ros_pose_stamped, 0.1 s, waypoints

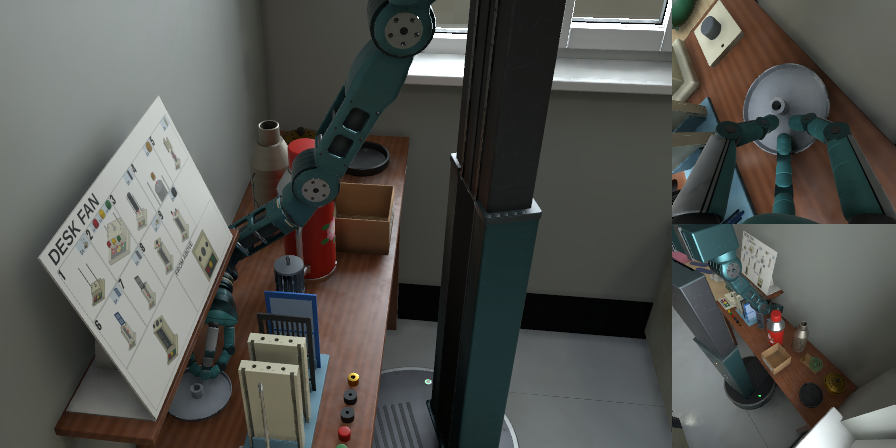R 482 152 31, 27 60 -75, 12 -80 -60, 16, tips 0 -16 153, 13 8 152, -15 9 153. Base. Camera 353 1135 1094, -11 -79 -60, -99 16 -3
pose: {position: {x: 0.4820, y: 0.1517, z: 0.0310}, orientation: {x: -0.936, y: -0.012, z: -0.146, w: 0.320}}
gripper: {position: 0.0158}
thumb: {thumb_x: 0.0000, thumb_y: -0.0159, thumb_z: 0.1528}
index: {index_x: 0.0132, index_y: 0.0076, index_z: 0.1522}
middle: {middle_x: -0.0150, middle_y: 0.0087, middle_z: 0.1532}
base: {forward: 0.0000, left: 0.0000, turn_left: 0.000}

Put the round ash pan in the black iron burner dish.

pose: {position: {x: 0.4766, y: 0.1431, z: 0.0258}, orientation: {x: -0.936, y: -0.018, z: -0.148, w: 0.319}}
gripper: {position: 0.0199}
index: {index_x: 0.0135, index_y: 0.0078, index_z: 0.1523}
middle: {middle_x: -0.0186, middle_y: 0.0109, middle_z: 0.1548}
base: {forward: 0.0005, left: 0.0000, turn_left: 0.001}
